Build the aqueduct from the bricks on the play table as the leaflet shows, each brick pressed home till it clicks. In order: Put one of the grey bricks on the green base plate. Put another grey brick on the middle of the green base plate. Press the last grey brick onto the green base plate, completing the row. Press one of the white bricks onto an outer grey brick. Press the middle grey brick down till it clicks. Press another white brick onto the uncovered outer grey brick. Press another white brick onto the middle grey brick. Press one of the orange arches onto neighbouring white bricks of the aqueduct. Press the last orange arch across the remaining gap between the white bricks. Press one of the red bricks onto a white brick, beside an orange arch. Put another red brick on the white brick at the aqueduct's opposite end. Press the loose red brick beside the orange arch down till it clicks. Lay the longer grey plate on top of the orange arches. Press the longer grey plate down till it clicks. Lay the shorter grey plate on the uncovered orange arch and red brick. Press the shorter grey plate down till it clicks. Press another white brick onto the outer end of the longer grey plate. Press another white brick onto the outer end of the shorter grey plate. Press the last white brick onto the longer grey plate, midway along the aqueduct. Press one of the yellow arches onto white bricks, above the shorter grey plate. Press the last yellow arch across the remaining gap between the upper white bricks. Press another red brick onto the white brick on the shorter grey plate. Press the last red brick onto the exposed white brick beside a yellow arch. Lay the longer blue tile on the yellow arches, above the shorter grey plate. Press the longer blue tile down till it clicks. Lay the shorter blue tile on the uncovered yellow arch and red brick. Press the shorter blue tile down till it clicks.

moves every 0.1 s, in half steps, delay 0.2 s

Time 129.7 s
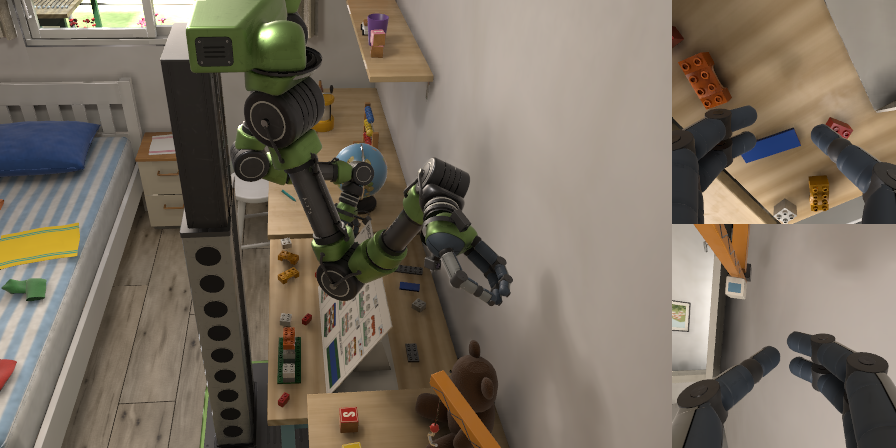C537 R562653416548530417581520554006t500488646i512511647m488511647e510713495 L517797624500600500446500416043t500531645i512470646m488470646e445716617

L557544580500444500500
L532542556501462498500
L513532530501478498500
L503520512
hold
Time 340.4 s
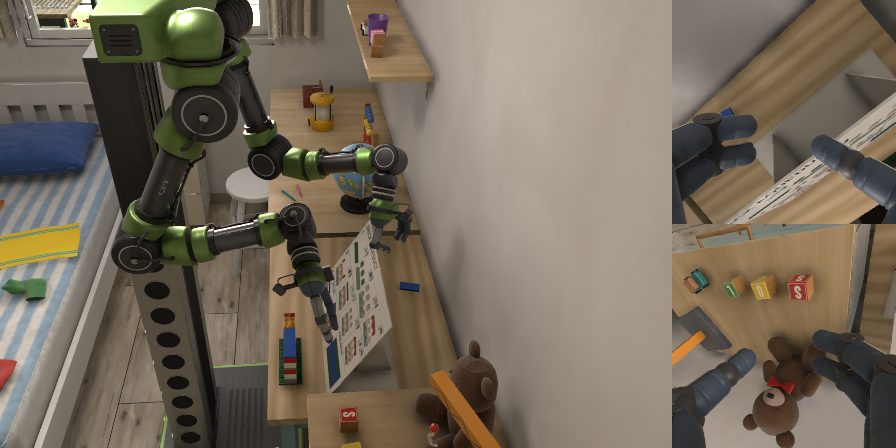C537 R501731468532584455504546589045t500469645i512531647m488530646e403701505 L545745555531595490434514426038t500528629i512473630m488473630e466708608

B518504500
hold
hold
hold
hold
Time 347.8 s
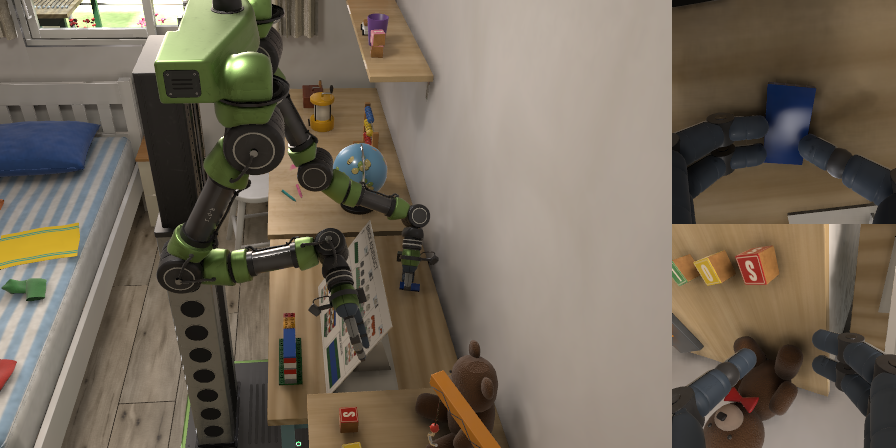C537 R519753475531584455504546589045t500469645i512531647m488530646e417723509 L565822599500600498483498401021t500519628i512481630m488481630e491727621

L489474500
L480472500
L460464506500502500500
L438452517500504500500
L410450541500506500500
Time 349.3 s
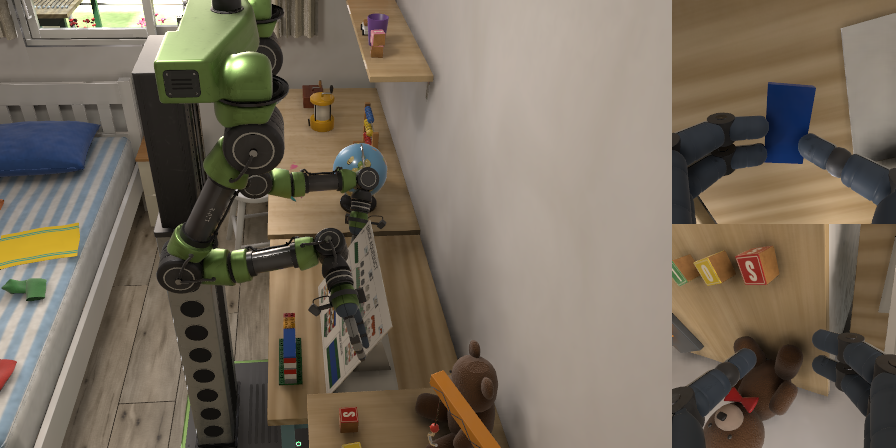C537 R519753475531584455504546589045t500469645i512531647m488530646e417723509 L523802619500600497472497404021t500519629i512481630m488481630e446734621

L433480488501508503500
L427476477499512502500
L423474466500514500500
L427474457500518500500
L438476453500520500500
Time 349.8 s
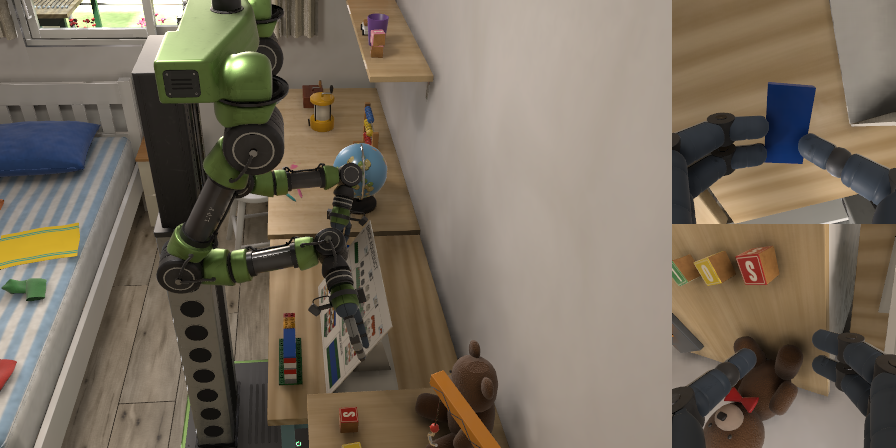C537 R519753475531584455504546589045t500469645i512531647m488530646e417723509 L509797618499600497466497406021t500519629i512481630m488481630e433732618

L450478450500524500500
L455480448497526501500
L457480438497532501500
L458480427497538501500
L455476404499548502500
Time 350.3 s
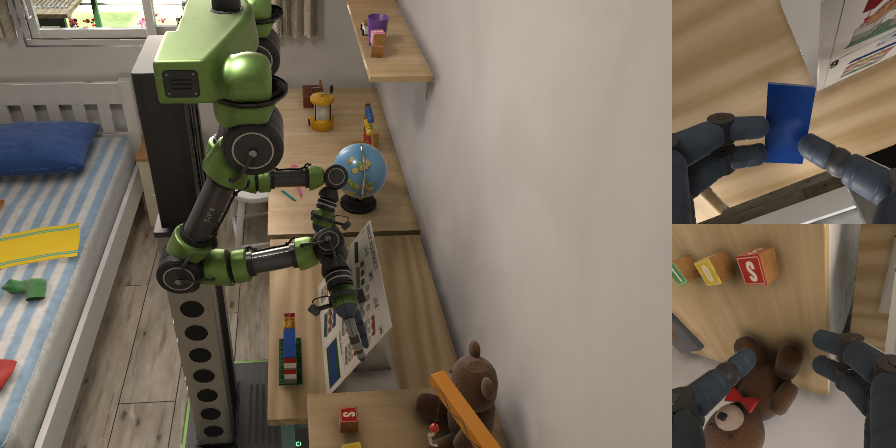C537 R519753475531584455504546589045t500469645i512531647m488530646e417723509 L497792608499600497452497412021t500519629i512481630m488481630e421729621

L453476383499558502500
L450476365497564501500
L451480352497566501500
L450484345497564501500
L454488340497562501500
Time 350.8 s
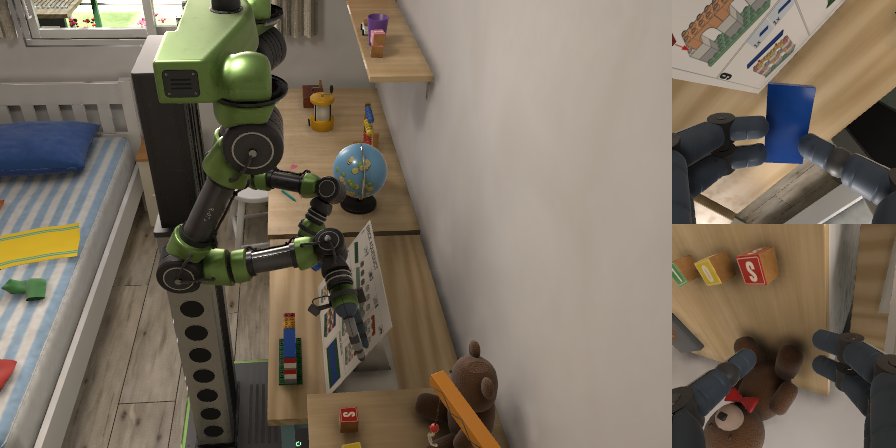C537 R519753475531584455504546589045t500469645i512531647m488530646e417723509 L488788586498600498424497436021t500519629i512481630m488481630e424729636

L455492338497558503500
L457496339497556503500
L460504353498550504500t500496497
L464514373498544504500
L474526410499532502500
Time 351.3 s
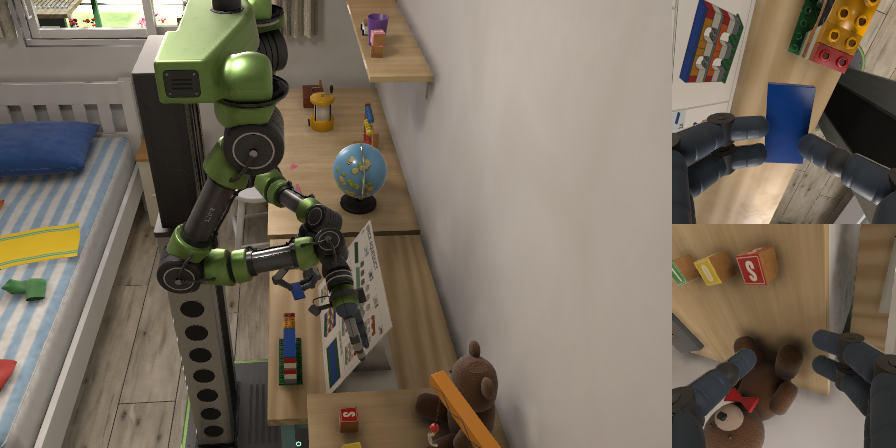C537 R519753475531584455504546589045t500469645i512531647m488530646e417723509 L479786557497600499405496469021t500519629i512481630m488481630e447734633

L484534443497522501500
L492528473
hold
hold
hold
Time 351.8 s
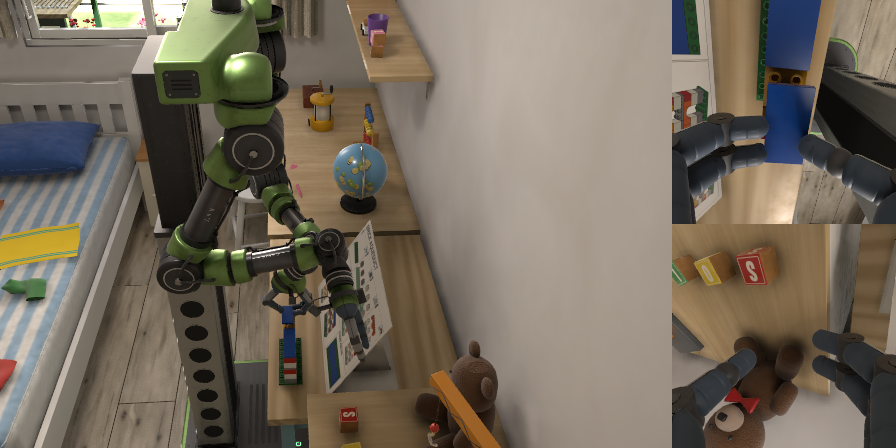C537 R519753474531584455504546589045t500469645i512531647m488530646e417723509 L474791539495600500400495492021t500519628i512481630m488481630e457735618

hold
hold
hold
L502500501
hold
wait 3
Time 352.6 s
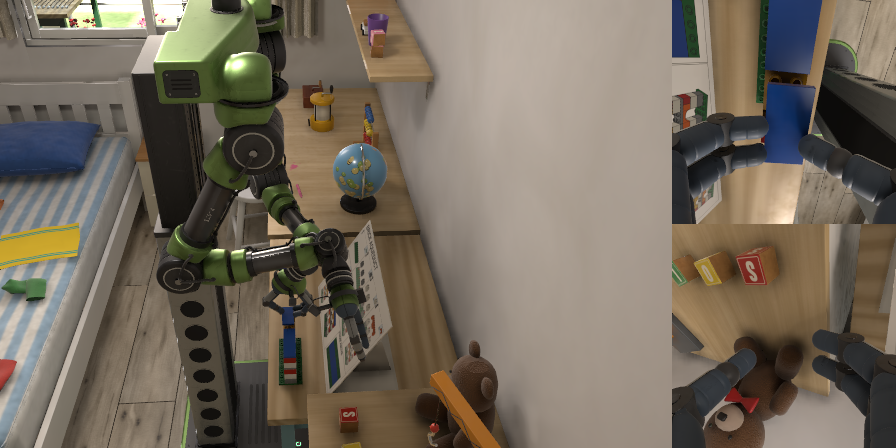C537 R519753475531584455504546589045t500469645i512531647m488530646e417723509 L474792539495600499400495492021t500519628i512481630m488481630e457735618

L503502497
L505504493501502498500
L505506493
L502506495
L502506496
hold
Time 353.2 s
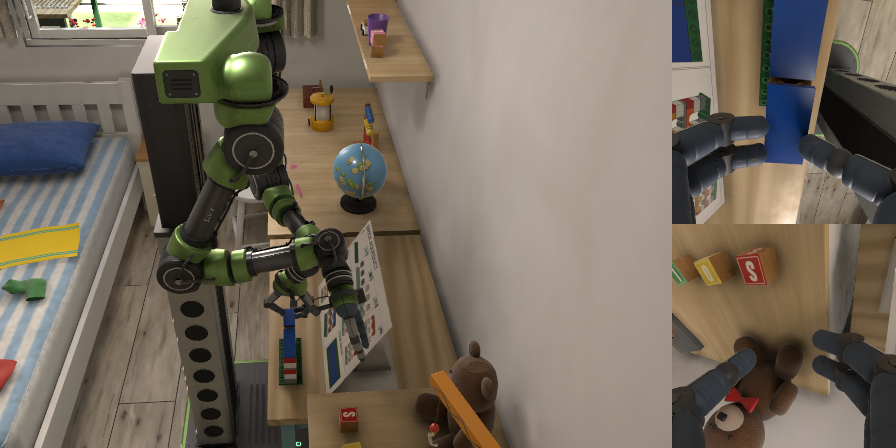C537 R519753475531584455504546589045t500469645i512531647m488530646e417723509 L475792538496600499400496493021t500519628i512481630m488481630e457734617

hold
L498500499
L498502499
L497504501
L499506502
L499508502
hold
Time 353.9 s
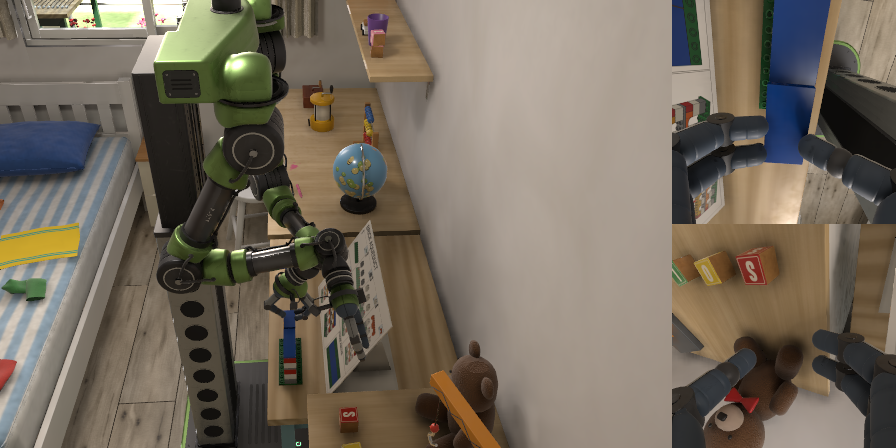C537 R519753475531584455504546589045t500469645i512531647m488530646e417723509 L475793537496600499400496493021t500519628i512481630m488481630e458734616

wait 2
Lt500492496i500506498m500506499
L500500500t500491496m500506498
Lt500497499i500502500m500502500
Lt500501500i500499500m500499500
Lt500503500i500498500m500498500
Lt500504500i500496500m500496500
Lt500505500i500495500m500495500
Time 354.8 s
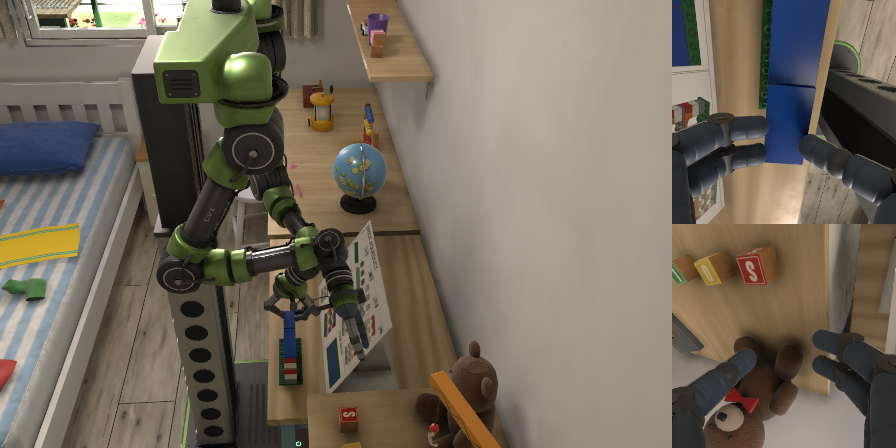C537 R519753475531584455504546589045t500469645i512531647m488530646e417723509 L475794537496600499400496493022t500519628i512481630m488480630e458734616

Lt500505501i500495500m500495500
Lt500504501
hold
hold
L499498502
L499490502
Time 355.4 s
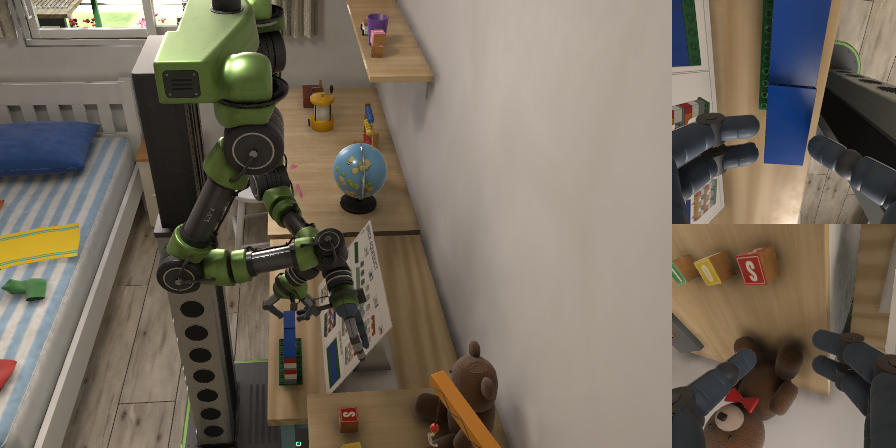C537 R519753475531584455504546589045t500469645i512531647m488530646e417723509 L476794537496600499400496493035t500526629i512474630m488474630e458734616

L499482502t500497501i500504500m500504500
L499482493500500496500t500489501i500512500m500512500
L497486486501502492500t500489500i500512500
L497492486t500489500i500511500m500511500
Lt500495497i500503498m500503498
L499498497501500498500t500497500i500503500m500503500
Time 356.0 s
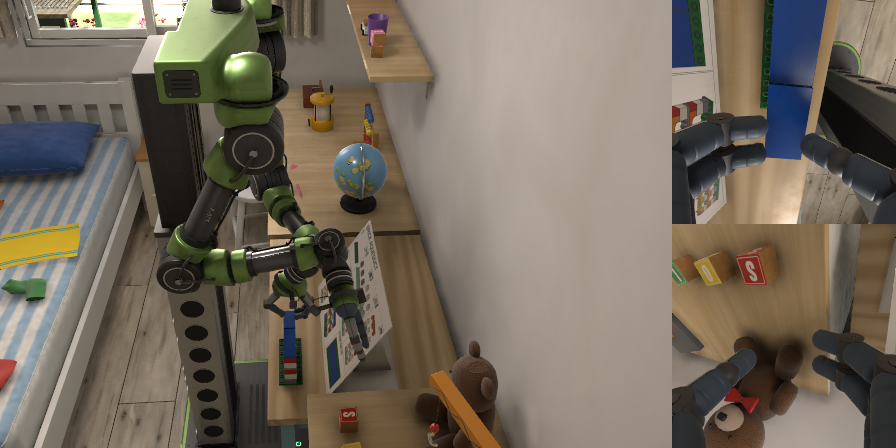C537 R519753475531584455504546589045t500469645i512531647m488530646e417723509 L476791536498600499400498493019t500518630i512483631m488483631e458734616

Lt500496498i500503499m500503499
L499502502t500492496i500507498m500507498
L499504502t500499500i500501500m500501500
L499508502t500497499i500503499m500503499
L499512502t500504504i500498502m500498502
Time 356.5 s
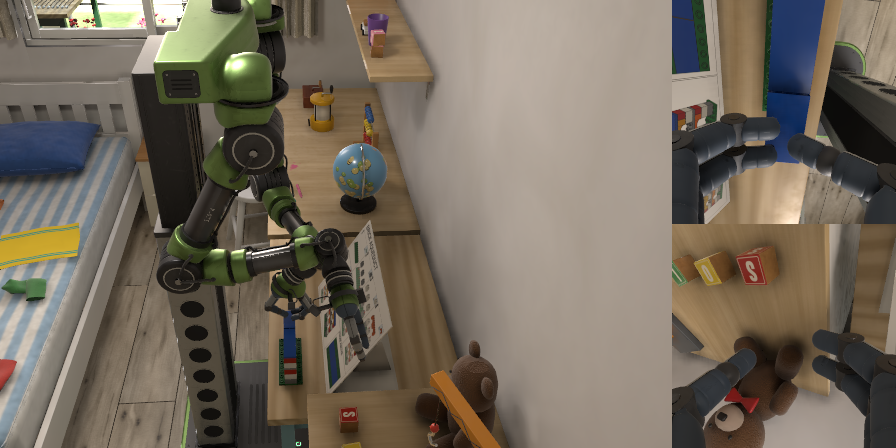C537 R519753475531584455504546589045t500469645i512531647m488530646e417723509 L475791535500600500400500493003t500510627i512490629m488489629e458734614

L499516502t500503502
L499520502t500503502
L499522502
L499524502
L498526504t500502502
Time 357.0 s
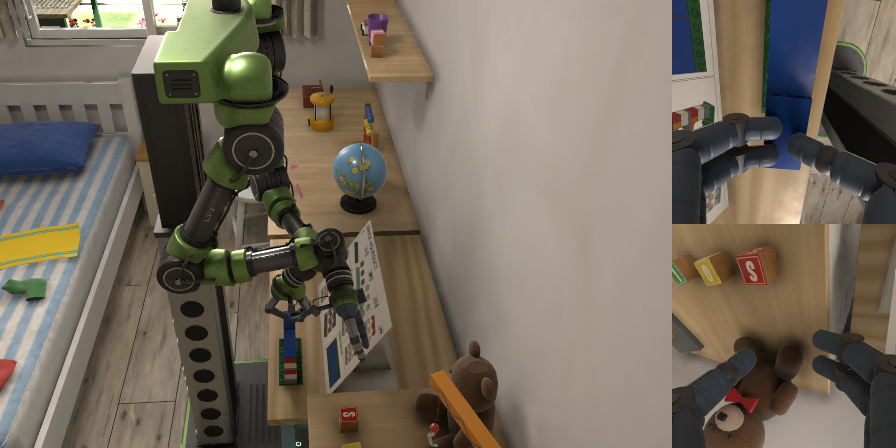C537 R519753475531584455504546589045t500469645i512531647m488530646e417723509 L475793535500600500400500494004t500511628i512490631m488490631e458734615

L500528504t500503503i500499501
hold
Lt500504505m500499502
Lt500502503i500500501m500499501
Lt500500501i500501500m500501500
Lt500498500i500502500m500502500
Li500502500
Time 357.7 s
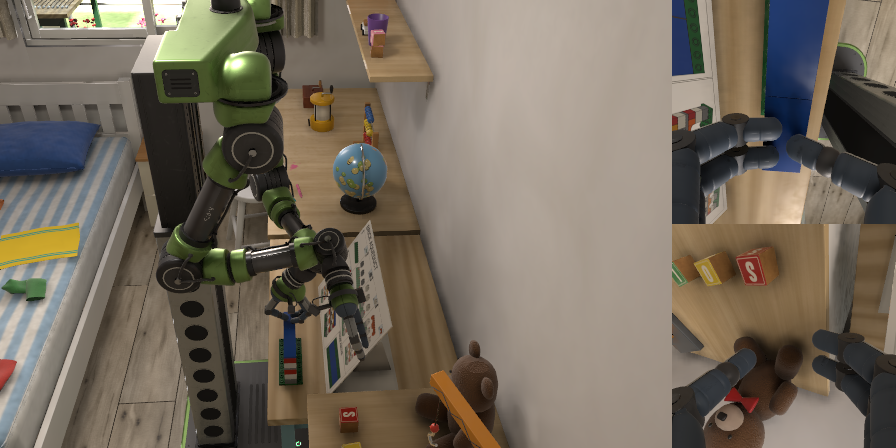C537 R519753475531584455504546589045t500469645i512531647m488530646e417723509 L475794535500600499400500493003t500510627i512490629m488490629e458734614

L498522504t500498501i500502501m500502501
L498524505t500500501i500501501
L496524505t500501502
Lt500502503
Li500499503m500499503
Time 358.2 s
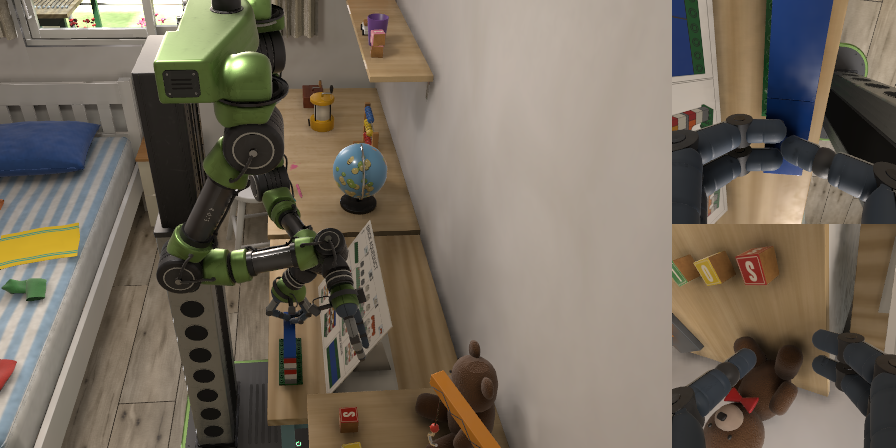C537 R519753475531584455504546589045t500469645i512531647m488530646e417723509 L476795535500600499400500493000t500507624i512493627m488493627e458734614

Lt500503504m500498503
Li500498503
hold
L498518505t500504504
L498500505
L497478507i500498504m500498504
L493456510t500510507i500492506m500492506
L489440519500496500500t500521510i500480509m500480509
L473448552500490500500t500527509i500473508m500473508
L456466585500484500500t500523506i500477506m500477506
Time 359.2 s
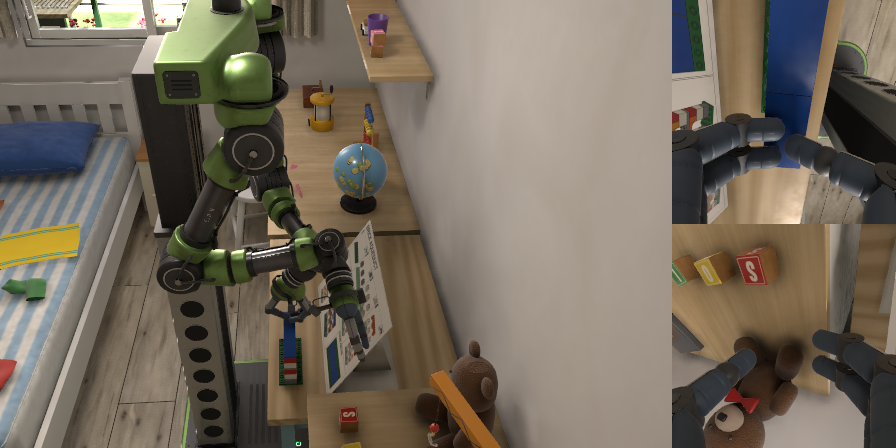C537 R519753474531584455504546589045t500469645i512531647m488530646e417723509 L475793535500600500400500493003t500511628i512491630m488490630e458735615

L439476615500480500500
L432472625500482500500
L427452621500492500500
L429432611500502500500
L428418604502510501500
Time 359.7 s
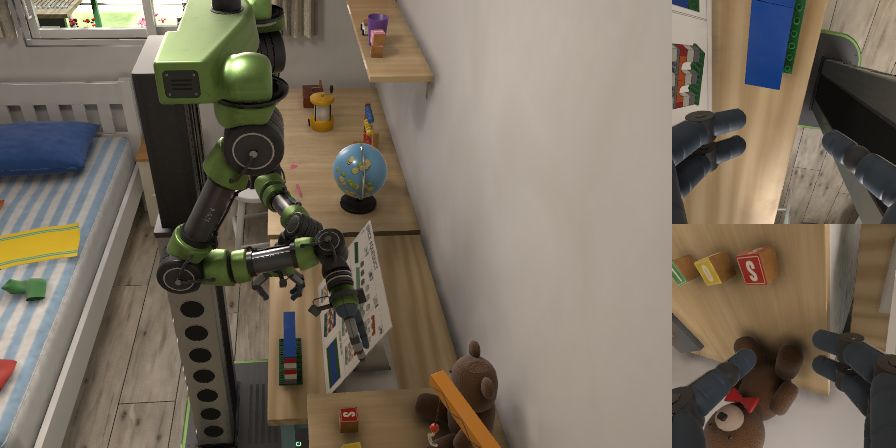C537 R519753475531584455504546589045t500469645i512531647m488530646e417723509 L467784551500600500401500483058t500539637i512463639m488463639e450734633

L432416601502512501500
L437422593502512501500
L447430581502510501500
L458444565501510503500
L469458550501510503500
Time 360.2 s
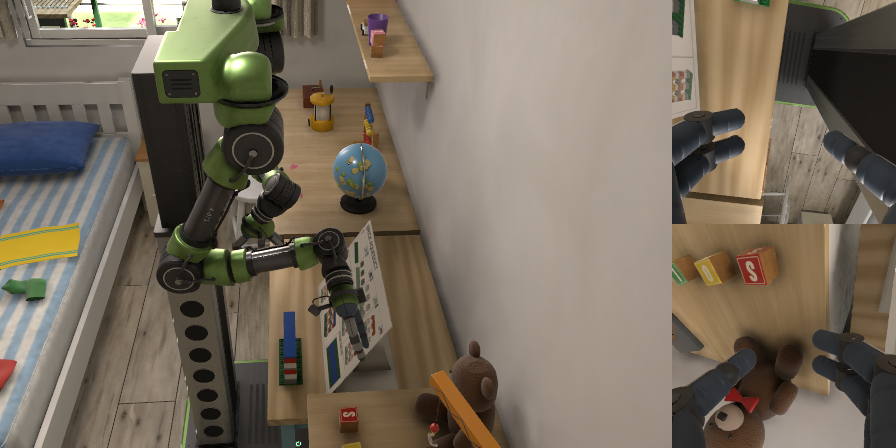C537 R519753475531584455504546589045t500469645i512531647m488530646e417723509 L452769573501600500401501488059t500539637i512463639m488462639e444728656

L483474530
hold
hold
hold
hold
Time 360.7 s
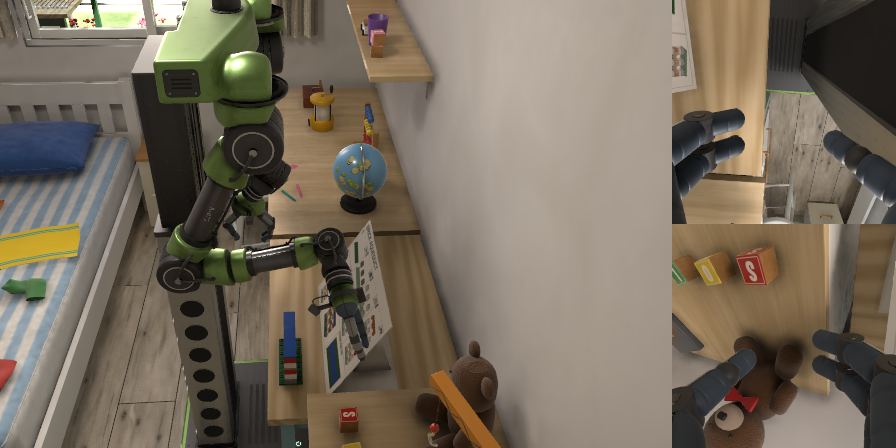C537 R519753475531584455504546589045t500469645i512531647m488530646e417723509 L446761583500600500400500493059t500539637i512463639m488462639e444724665

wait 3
L499502497
hold
hold
L500500500
hold
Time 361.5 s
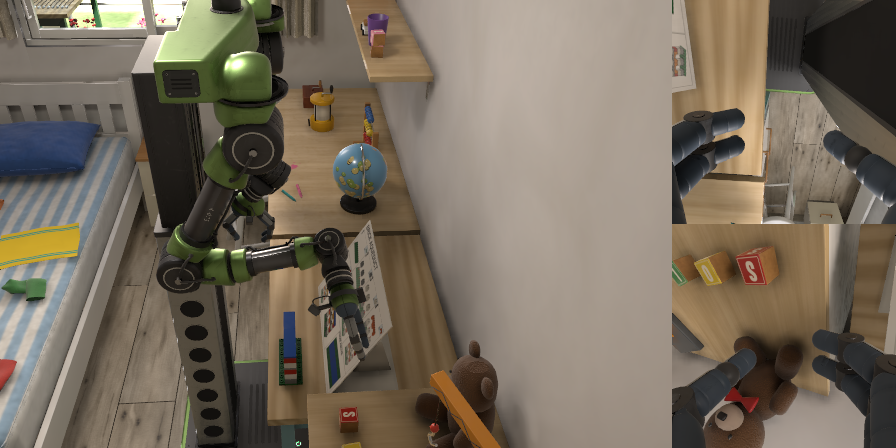C537 R519753475531584455504546589045t500469645i512531647m488530646e417723509 L446761583500600500400500493059t500539637i512463639m488462639e444724665

hold
hold
hold
hold
hold
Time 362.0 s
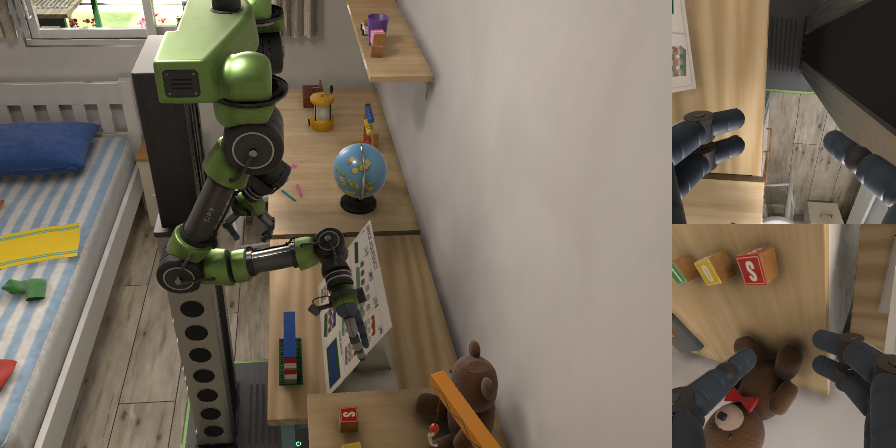C537 R519753475531584455504546589045t500469645i512531647m488530646e417723509 L446761583500600500400500493059t500539637i512463639m488462639e444724665

hold
hold
hold
hold
hold
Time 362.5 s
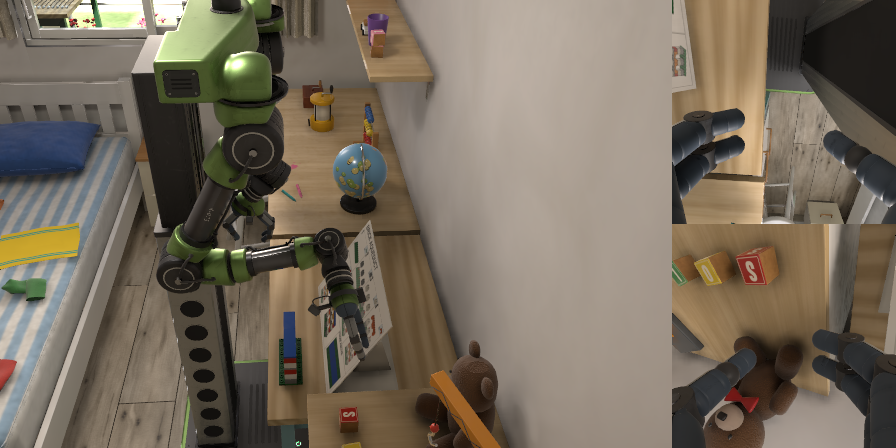C537 R519753475531584455504546589045t500469645i512531647m488530646e417723509 L446761583500600500400500493059t500539637i512463639m488462639e444724665

done
